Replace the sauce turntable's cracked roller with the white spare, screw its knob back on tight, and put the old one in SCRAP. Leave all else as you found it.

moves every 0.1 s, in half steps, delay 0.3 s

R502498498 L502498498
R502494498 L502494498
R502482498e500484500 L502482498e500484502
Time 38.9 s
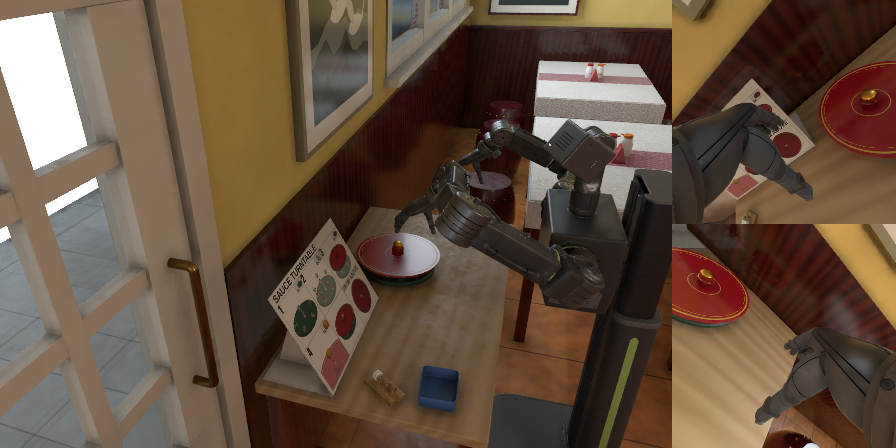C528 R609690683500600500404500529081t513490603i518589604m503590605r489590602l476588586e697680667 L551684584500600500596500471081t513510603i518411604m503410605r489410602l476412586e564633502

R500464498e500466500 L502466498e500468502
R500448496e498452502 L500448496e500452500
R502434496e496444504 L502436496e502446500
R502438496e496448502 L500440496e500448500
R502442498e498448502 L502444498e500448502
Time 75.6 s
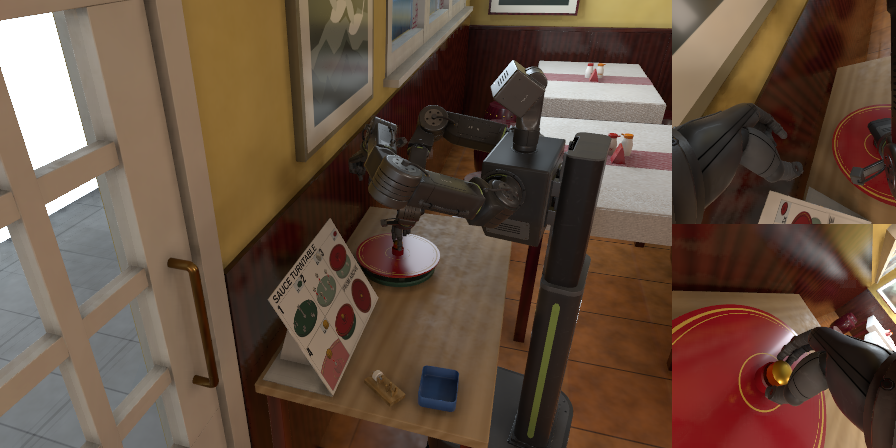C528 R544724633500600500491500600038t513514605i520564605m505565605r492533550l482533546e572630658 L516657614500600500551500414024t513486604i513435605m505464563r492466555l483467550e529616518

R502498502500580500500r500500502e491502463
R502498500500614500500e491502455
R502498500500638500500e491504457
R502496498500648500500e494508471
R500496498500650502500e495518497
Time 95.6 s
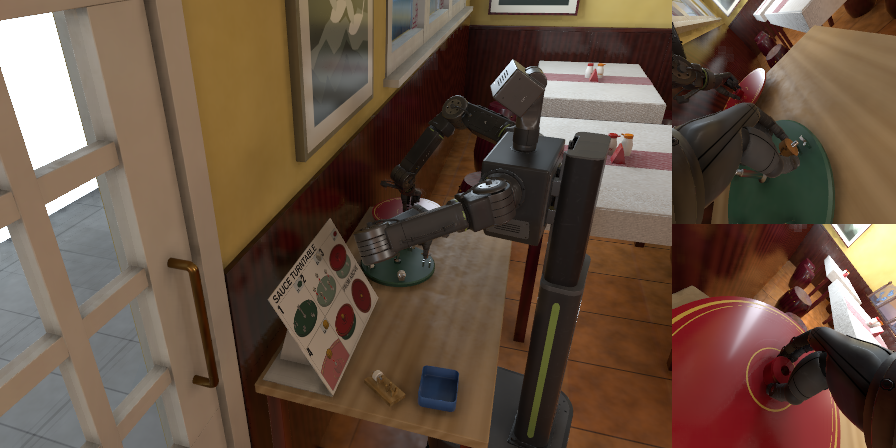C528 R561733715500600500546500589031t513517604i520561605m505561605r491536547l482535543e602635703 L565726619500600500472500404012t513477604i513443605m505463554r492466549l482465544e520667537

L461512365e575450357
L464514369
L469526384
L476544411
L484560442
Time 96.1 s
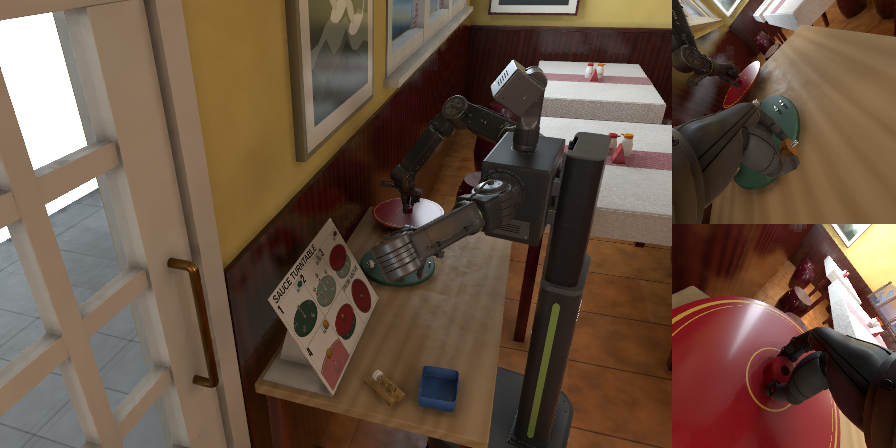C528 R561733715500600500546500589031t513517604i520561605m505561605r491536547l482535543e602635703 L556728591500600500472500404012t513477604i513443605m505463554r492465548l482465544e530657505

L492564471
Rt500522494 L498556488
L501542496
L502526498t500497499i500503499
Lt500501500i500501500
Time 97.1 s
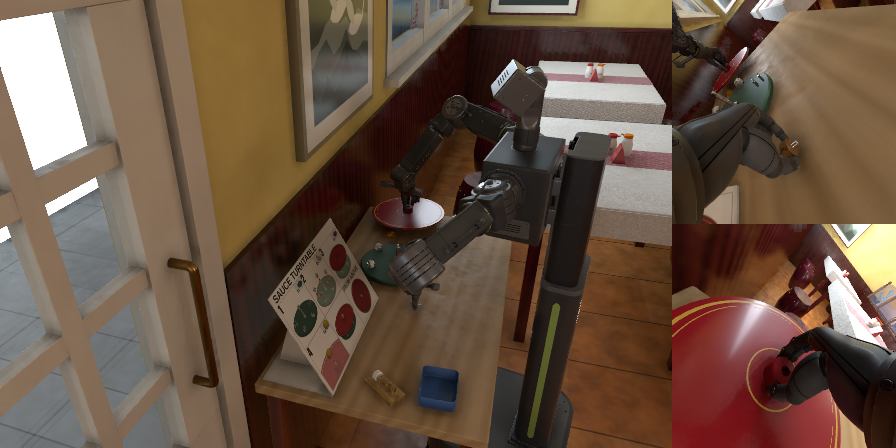C528 R561733715500600500546500589031t512517604i520560605m505561605r491536547l482535543e602635703 L552743576500600500472500404014t513479604i513442605m505463554r492465548l482465544e539656494

Lm500500505r500500503l500502503
Lt500504500m500500505r500501503l501502503
Lm500500505l500502503
Lr500500502l500500501
Lr500500502l500500501
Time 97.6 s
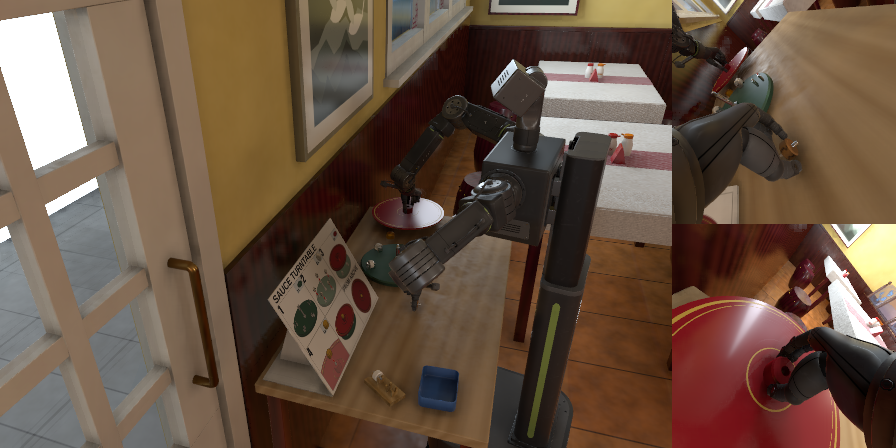C528 R561733715500600500546500589031t512517604i521560605m505561605r491536547l482535543e602635703 L552743576500600500472500404022t513484604i513436605m505463558r492465551l482467546e539656494

Lm500500501l500500501
Lr500500502
Ll500500501
hold
Lr500500501l500499501
hold
L502500502
Rt503522494
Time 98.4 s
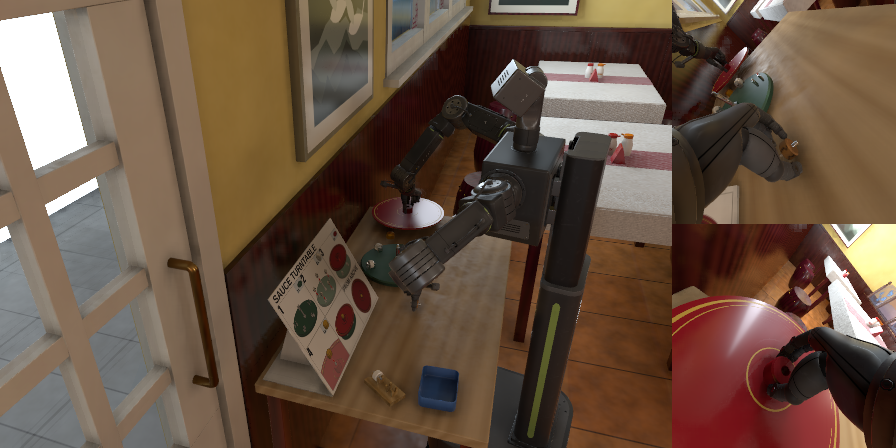C528 R561733715500600500546500589031t512517604i521560605m506561605r491536547l482535543e602635703 L552743576500600500472500404023t512486604i513436605m505463562r492466555l482467550e539656494

hold
hold
L504484501
L502468500
L499442494
L495424485500494500500
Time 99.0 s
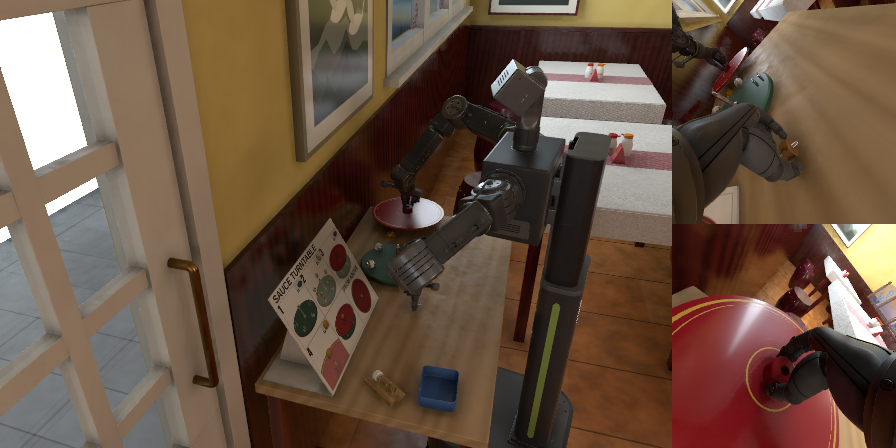C528 R561733715500600500546500589031t513517604i521560605m506561605r491536547l482535543e602635703 L552743576500600500472500404023t512486604i513436605m505463562r492466555l482467550e539656494

L486426462499468496500
L477442435497436495500
L463466407494408491500
L455484387492392489500
L449494376492386489500e656482444
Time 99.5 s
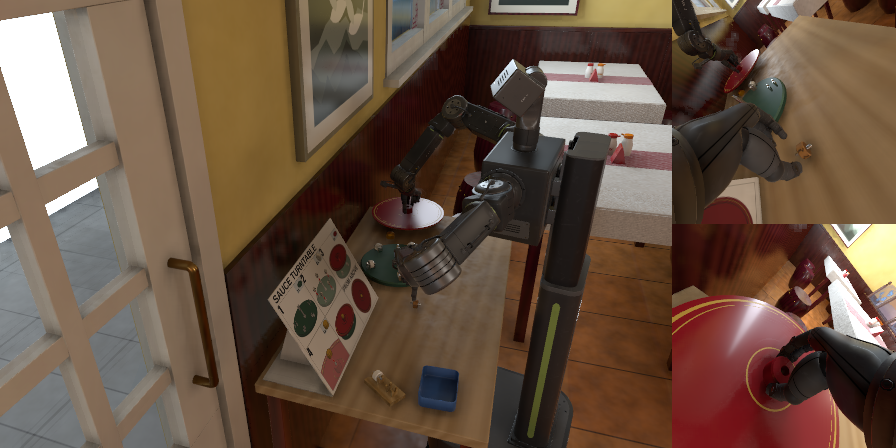C528 R561733715500600500546500589031t513517604i521560605m506561605r491536547l482535543e602635703 L550730573501600499481500402023t513486604i513436605m505463562r492466555l482467550e547652487

L446498372492384489500e653498459
L446500370492382491500e644512473
L448500370492382491500e624526490
L448500370492382491500e607536497
L448500370492382489500e578544505
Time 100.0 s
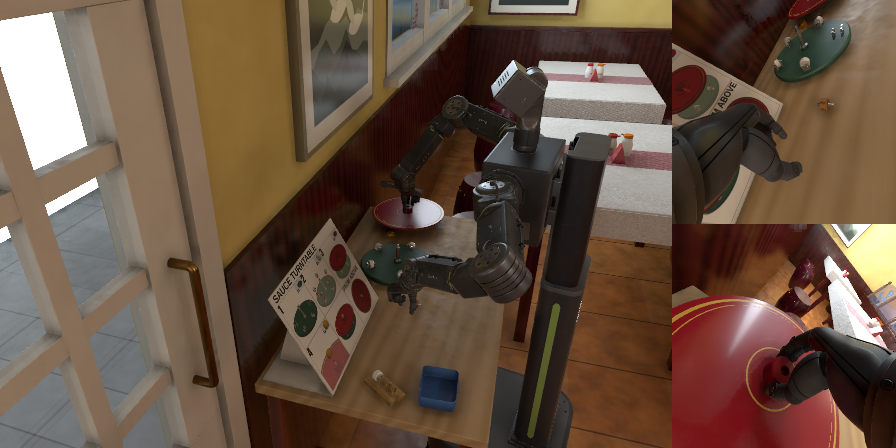C528 R561733715500600500546500589031t513517604i521560605m506561605r491536547l482535543e602635703 L540727549510599498556493418023t513486604i513436605m505463562r492466555l482467550e577647472

L448500370490382490500e554546506
L448500372490384490500e528546507
L451500377490388492500e505538505
L455498387490398492500e484528503
L463498407493416493500e471502498
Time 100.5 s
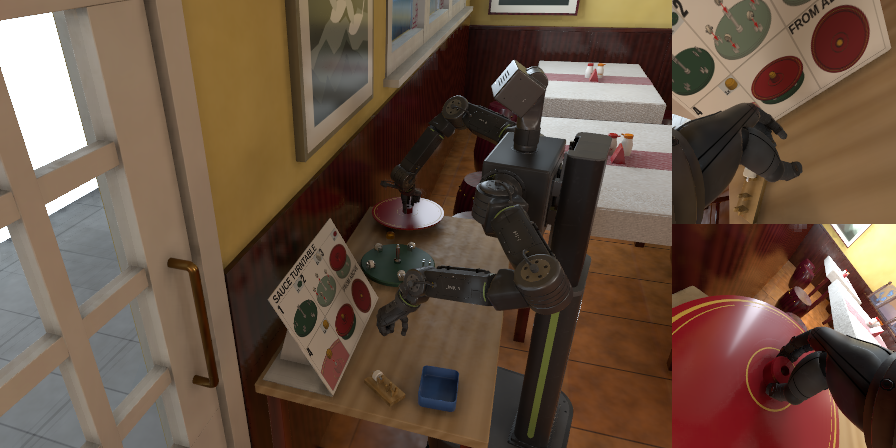C528 R561733715500600500546500589031t513517604i521560605m506561605r491536547l482535543e602635703 L529727522517598505598483489023t513486604i513436605m505463562r492466555l482467550e599654471

L471498428493436495500e460482496
L482498453495458497500e464472495
L490498471496474499500e475474495
hold
hold
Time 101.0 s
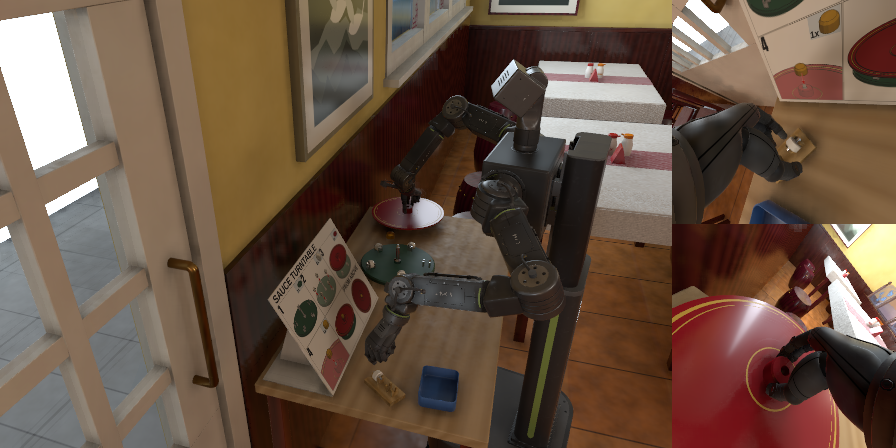C528 R561733715500600500546500589031t513517604i521560605m506561605r491536547l482535543e602635703 L521727501518598512583479551023t513486604i513436605m505463562r492466555l482467550e597658472

hold
hold
L496514499500498500500
L492530500500496500500
L492548500
L496554499
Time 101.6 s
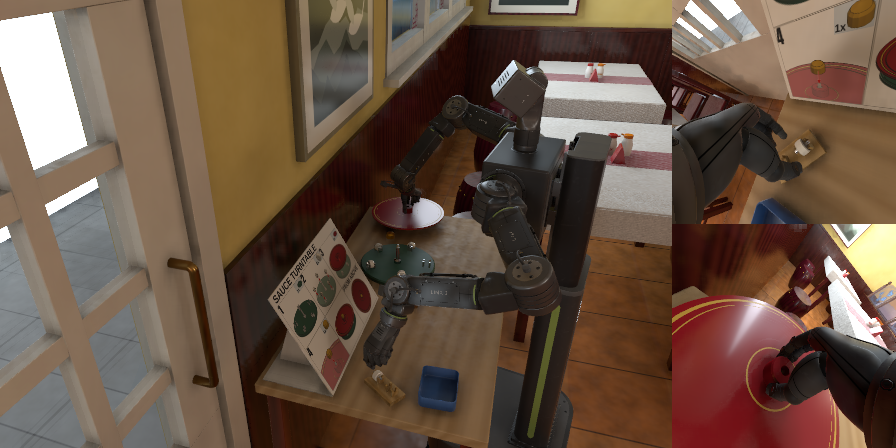C528 R561733715500600500546500589031t513517604i521560605m506561605r491536547l482535543e602635703 L520727499517598512579479558023t513486604i513436605m505463562r492466555l482467550e594655471

L500548498
L502536500t500497500i500502500
L502520500t500495500i500504500
hold
Lt500496500i500504500
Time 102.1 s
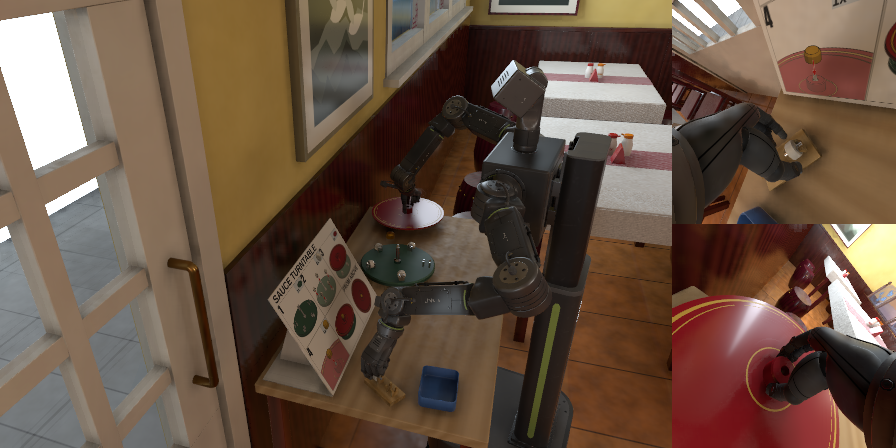C528 R561733715500600500546500589031t513517604i521560605m506561605r491536547l482535543e602635703 L518736499517598513578479559023t513486604i513436605m505463562r492466555l482467550e589656471

Lt500496500i500504500
hold
Lt500496500i500503500
Lt500496500i500504500
Lt500499500i500501500
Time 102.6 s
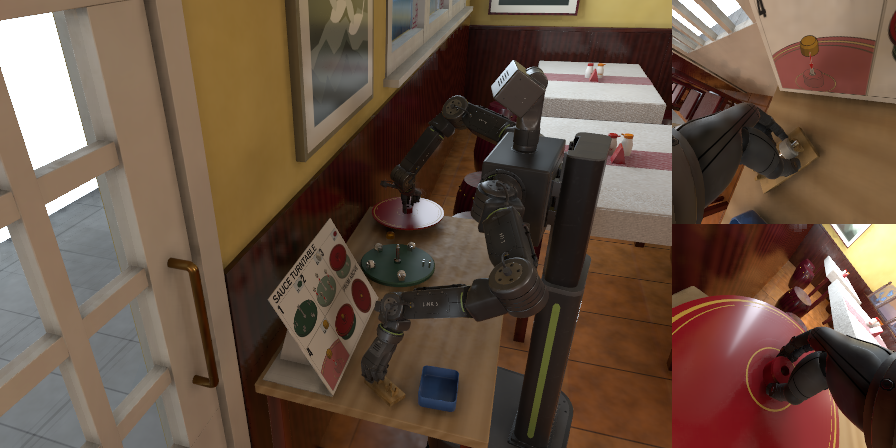C528 R561733715500600500546500589031t513517604i521560605m506561605r491536547l482535543e602635703 L518739499517598513578479559015t513479604i513441605m505463562r492466555l482467550e587656472

Lt500495499i500505499m500500499r500500499l500500499
Lt501493498i501506498m500500497r499500497l501500498
Lt501492498i501508498
Lm500500497l501500498
Lm500500497r500500498l500500498
Lr500500498
Lm500500497r500500498l500500498
hold
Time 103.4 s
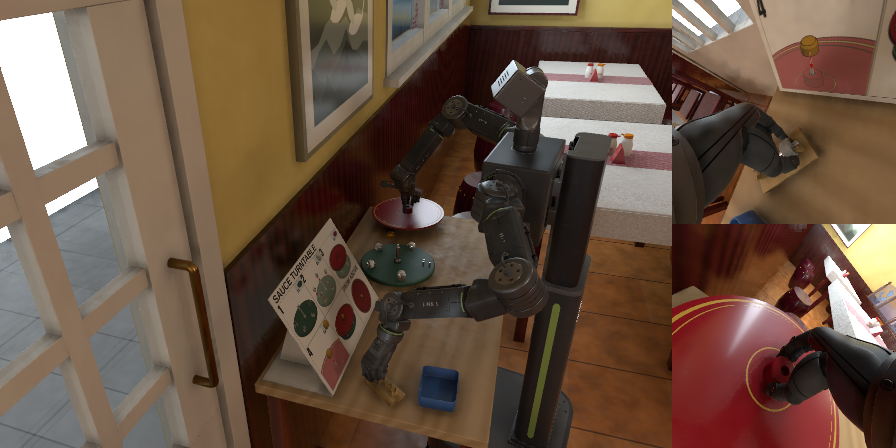C528 R561733715500600500546500589031t513517604i521560605m506561605r491536547l482535543e602635703 L518739499517598513578479559012t513477604i513443605m505463559r491466552l482467548e587656472

L502492500m500500498r500499498l501499498
L502478500
L505454505e524498497
L509430513500502500500e530496498
L515426536502524502500
L525440566509560502500
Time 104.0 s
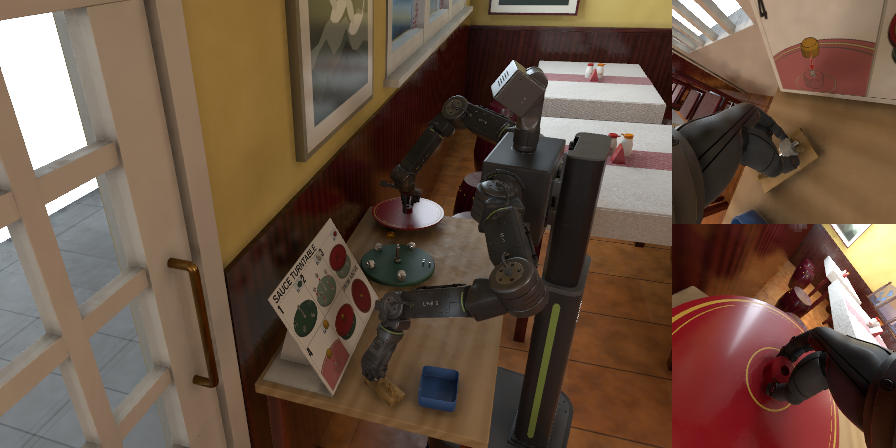C528 R561733715500600500546500589031t513517604i521560605m506561605r491536547l482535543e602635703 L518738499517598513578479559012t513477604i513443605m505463555r492465549l482466545e588656472

L538462597515592503500e528476498
L544478618517610505500e516472497
L548486629520616506500e494474499
L551490633520618506500e469468498
L552492637522618506500e441472502
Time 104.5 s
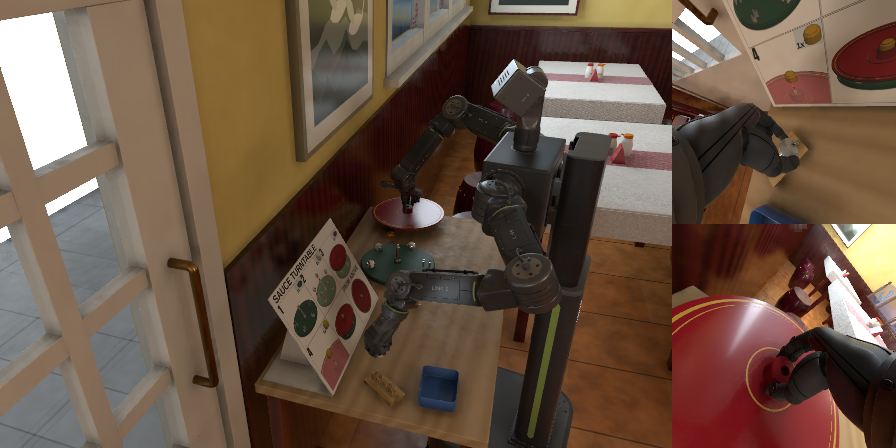C528 R561733715500600500546500589031t513517604i521560605m506561605r491536547l482535543e602635703 L522725508519597511591478535012t513477604i513443605m505463555r492465549l482466544e595653471

L554492638521620504500e417480504
L555494642521618504500
L557496644519616504500
L558498646519612504500
L559500645519608504500
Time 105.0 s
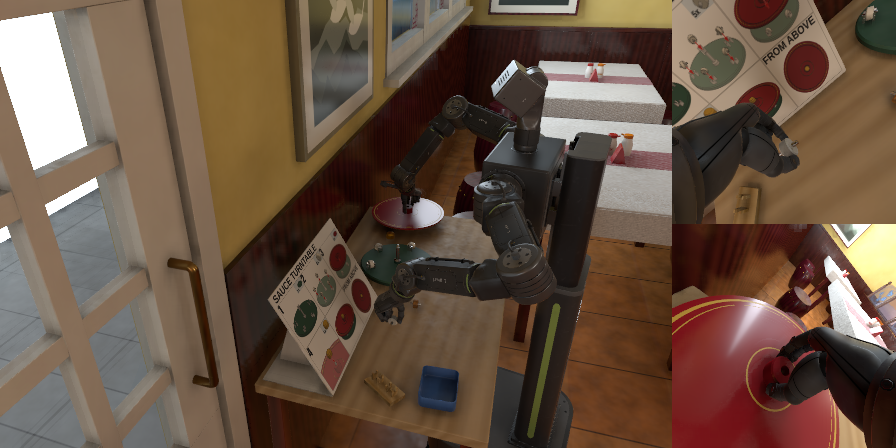C528 R561733715500600500546500589031t513517604i521560605m506561605r491536547l482535543e602635703 L532723536523597505585482451012t513477604i513443605m505463555r492465549l482466544e588647471

L559500645517594503500
L559502645514574499500
L561504645510554498500
L561506645505540497500e356532637
L561506645504532497500e369530652
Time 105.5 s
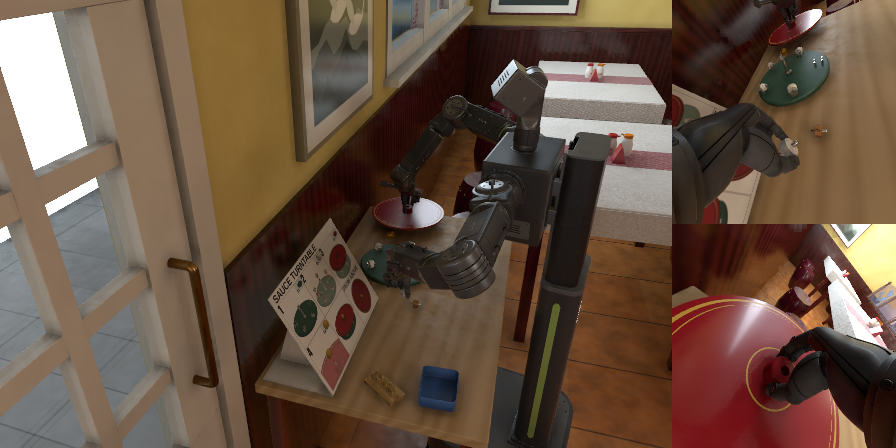C528 R561733715500600500546500589031t513517604i521560605m506561605r491536547l482535543e602635703 L543723566521598499523494403012t513477604i513443605m505463555r492465549l482466544e558649479

L561508643504530497500
L561508643504528497500
L561510641505526497500
L556508629504522497500
L549508613504520499500e470522638
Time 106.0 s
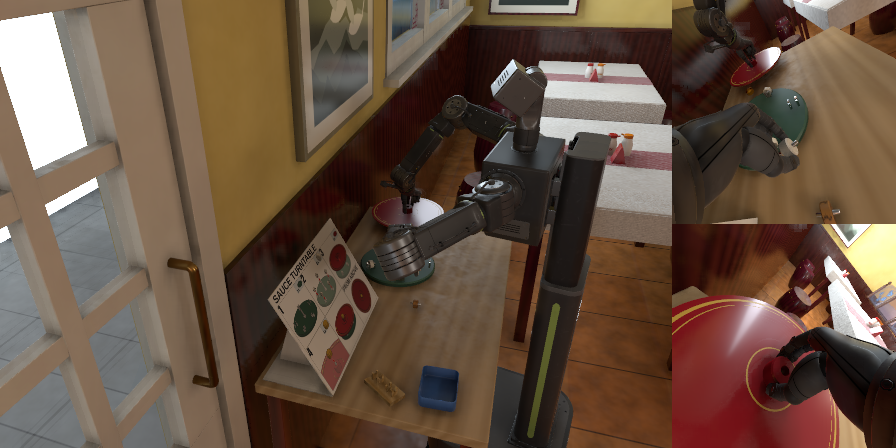C528 R561733715500600500546500589031t513517604i521560605m506561605r491536547l482535543e602635703 L555725597522597495491497400012t513477604i513443605m505463555r492465549l482466544e528656507

L539506584504514499500
R502496498 L527504556504510499500
L516500531
hold
L503500504
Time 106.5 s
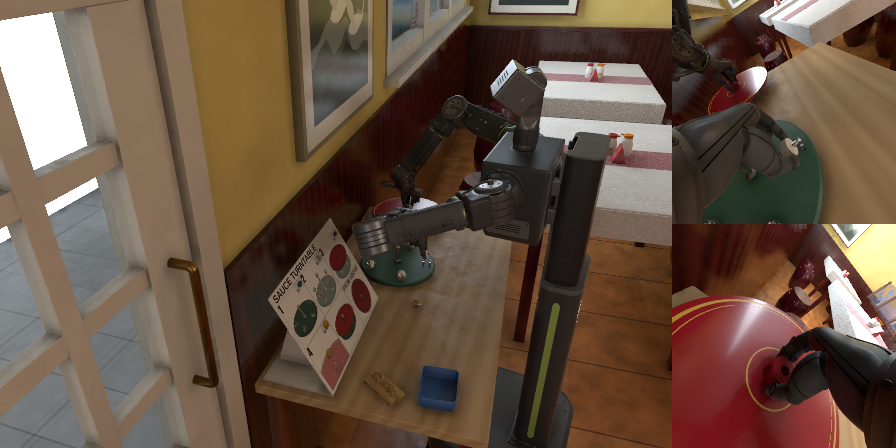C528 R561733715500600500546500589031t513517604i521560605m506561605r491536547l482535543e602635703 L565727623523597493474499403012t513477604i513443605m505463555r492465549l482466544e518662539

hold
hold
hold
hold
Lt500493499m500499499r500499499l500499499
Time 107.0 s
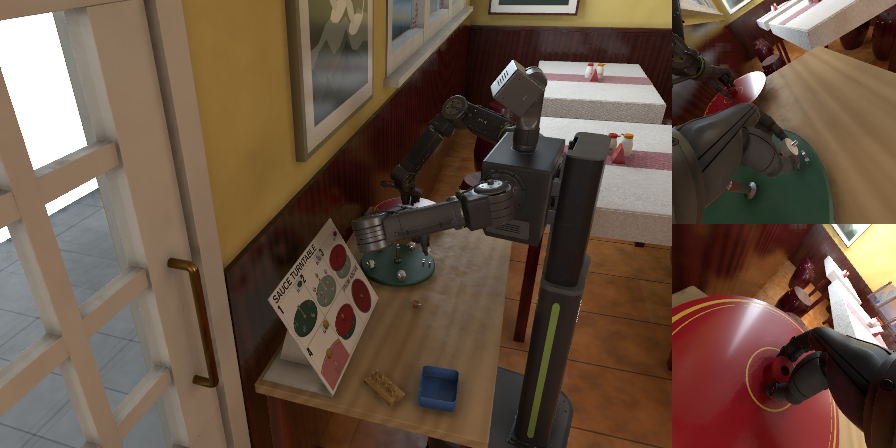C528 R561733715500600500546500589031t513517604i521560605m506561605r491536547l482535543e602635703 L567727627523597493472500404012t513477604i513443605m505463555r492465549l482466544e518663544

L501498496
Rt501522494
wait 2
L502508498
L502516498498498500500
L502522498
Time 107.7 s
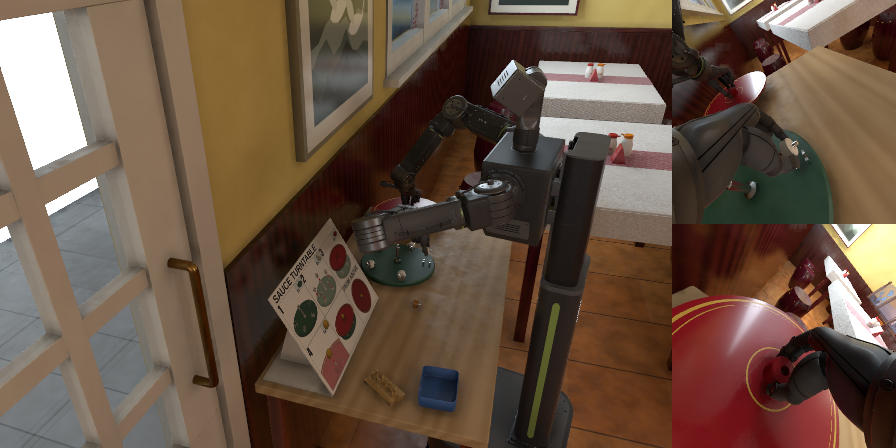C528 R561733715500600500546500589031t513517604i521560605m506561605r491536547l482535543e602635703 L567727627523597493472500404012t513477605i513443605m505462554r492464548l482465543e518663543

L502522498
L502520498
L502516498
L502512500
L502508500
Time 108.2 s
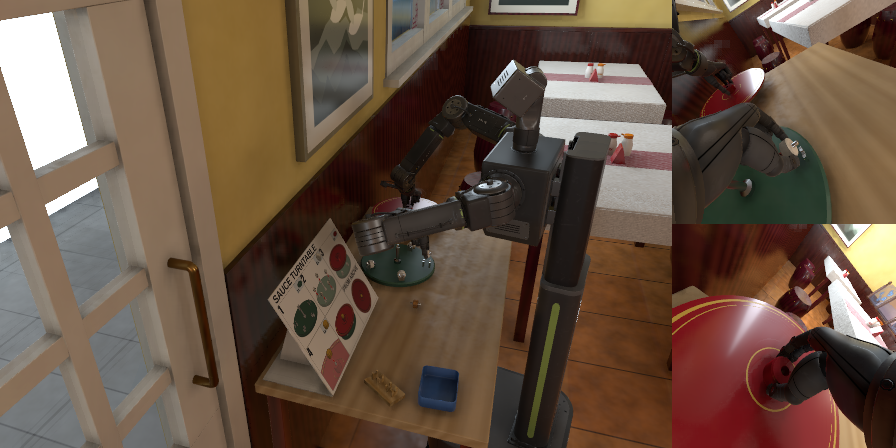C528 R561733715500600500546500589031t513517604i521560605m506561605r491536547l482535543e602635703 L567730626524597492473499404012t513477605i513443605m505462554r492464548l482465543e519665544

hold
L502502498
L500502498
L498500498
L498500498
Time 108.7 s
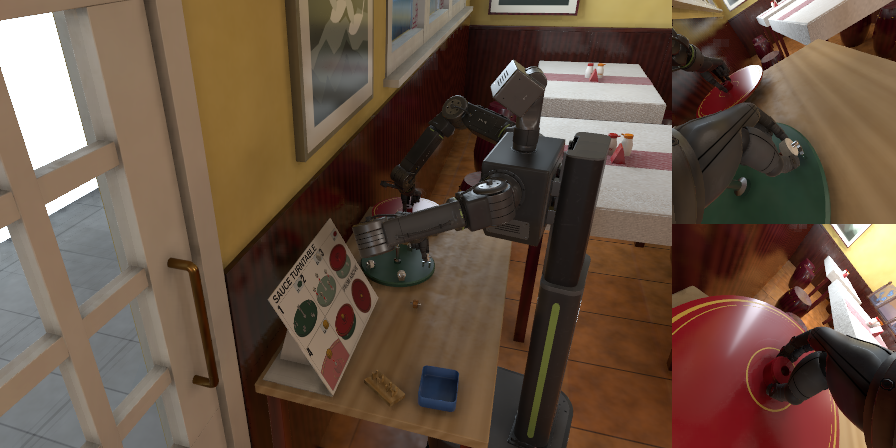C528 R561733715500600500546500589031t513517604i521560605m506561605r491536547l482535543e602635703 L567733627523597492473499404012t513477605i513443605m505462554r492464548l482465543e519666544

L498500500
L500502500503500504500
L504502497504500507500
L505504497505500515500
L507504496506500521500
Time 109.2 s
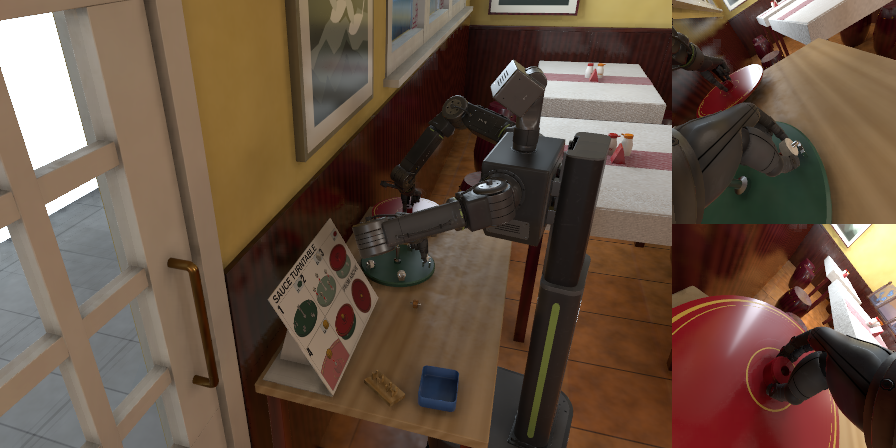C528 R561733715500600500546500589031t513517604i521560605m506561605r491536547l482535543e602635703 L566733627523597493473499404012t513477605i513443605m505462554r492464548l482465543e519666544

L505502497505500517500
hold
hold
hold
hold
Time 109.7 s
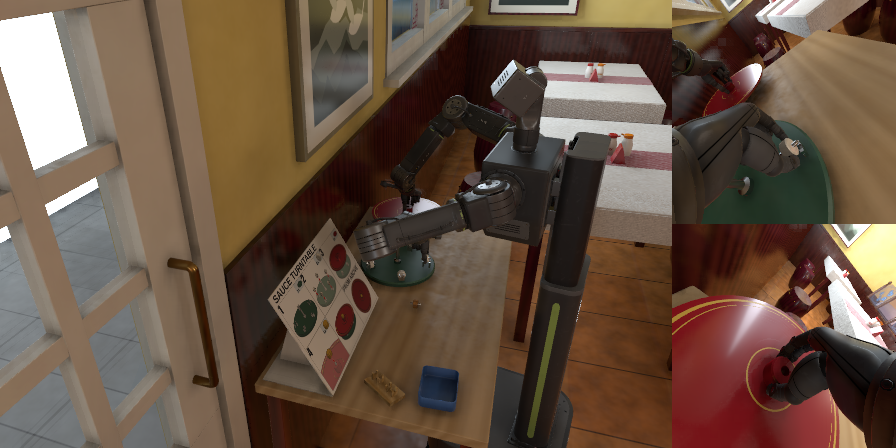C528 R561733715500600500546500589031t513517604i521560605m506561605r491536547l482535543e602635703 L567734627513599496473500404012t513477605i513443605m505462554r492464548l482465543e520669543

L505502497502500510500
L507504496505500517500
L507508496506500521500
L505508497505500517500
L504510499
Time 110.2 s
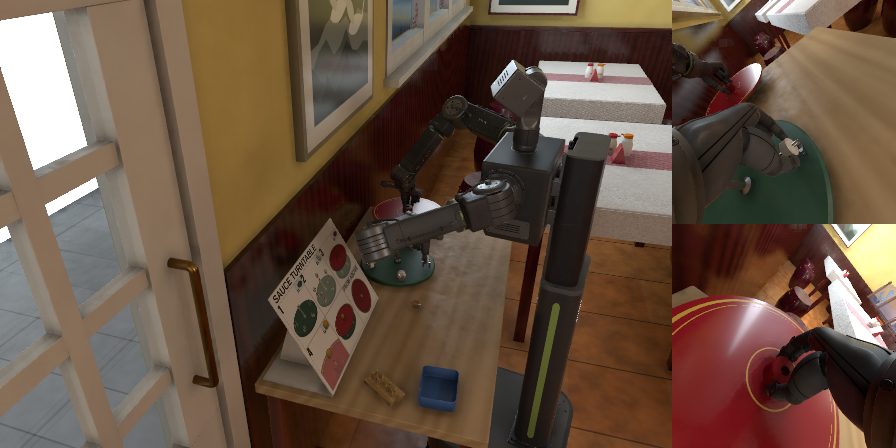C528 R561733715500600500546500589031t513517604i521560605m506561605r491536547l482535543e602635703 L567735626510599497473499404012t513477605i513443605m505462554r492464548l482465543e520670543

L504510499
L502508498
L502506498t500494498i501505499
Lt500498500i500502500
Lt500501500i500499500
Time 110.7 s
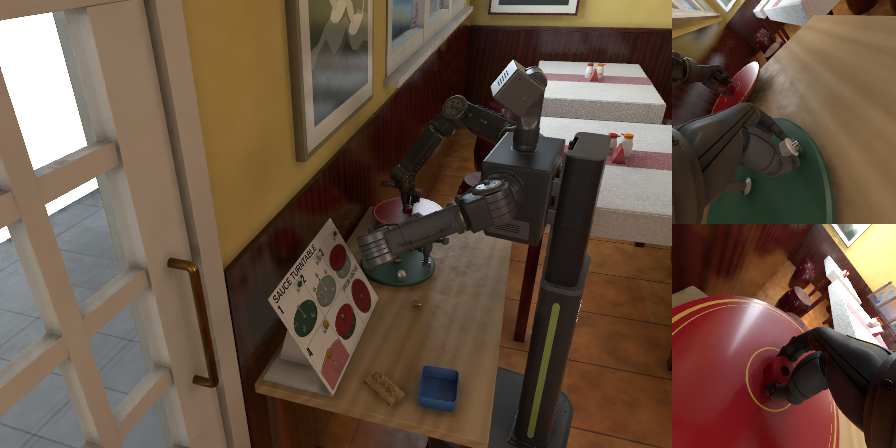C528 R561733715500600500546500589031t513517604i521560605m506561605r491536547l482535543e602635703 L567737626501600499473500404012t513477605i513443605m505462554r492464548l482465543e521674543

Lt500501500i500499500
L502498498t500502500i500498500
Lt500502500i500497500
Lt500507500i500494500m500500501r500500501l500501501
Rt503523494i497488497 Lm500501504r500502503l500502502
Lm500500505l501502503
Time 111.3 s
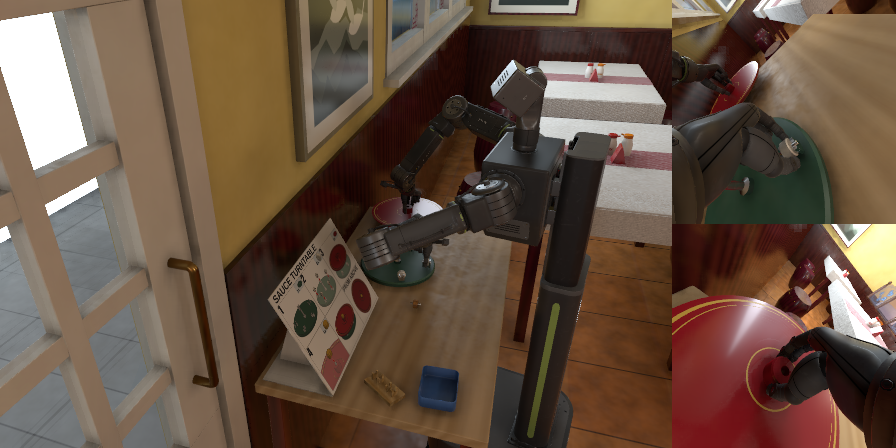C528 R561733715500600500546500589031t513517604i521560605m506561605r491536547l482535543e602635703 L567737626501600499473500404016t512480605i513440605m505462554r492464548l482465543e522674543

Lm500500505r500502503l500501505
Lm500500505r500501503
Lr500500502
Lr500500502
Lr500500502l500500501
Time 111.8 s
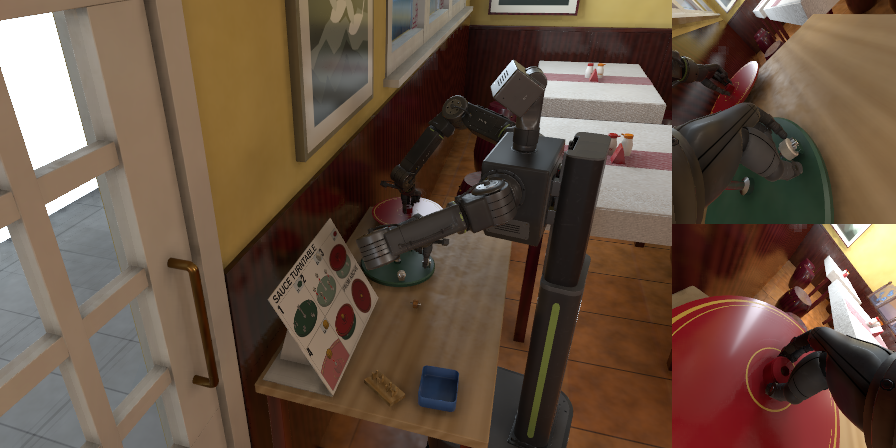C528 R561733715500600500546500589031t514517605i519560605m505561605r491536547l482535543e602635703 L567737626501600499473500404024t512486605i513435605m505463559r492467552l482467548e522674543

hold
Rt501523493i499488497
Lr500499501
L502492498
L502476498
L500454492e489468496
L497430484e485450487
